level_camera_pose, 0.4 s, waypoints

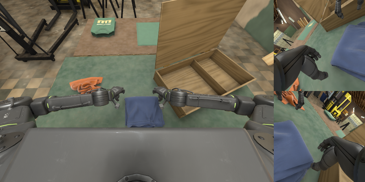R 135 564 257, -2 100 4, -45 -5 89, 48, tips 13 9 104, 17 70 105, 3 70 105, -11 70 103, -23 72 92. L -111 563 257, 1 100 4, -45 4 -89, 49, tips 12 -8 104, 18 -70 105, 3 -70 105, -11 -70 102, -23 -72 92. Base. Head 0 62. Camera 682, 0 88 47, 100 0 0
R534641314498600504455495589048t500500500i500500500m500500500r500500500l500500500 L472641314501600504455504411049t500500500i500500500m500500500r500500500l500500500 B500500500 E500500

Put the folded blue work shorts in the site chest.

R533640319500600500454500589048l499500500 L474640319500600500455500411049 E501500
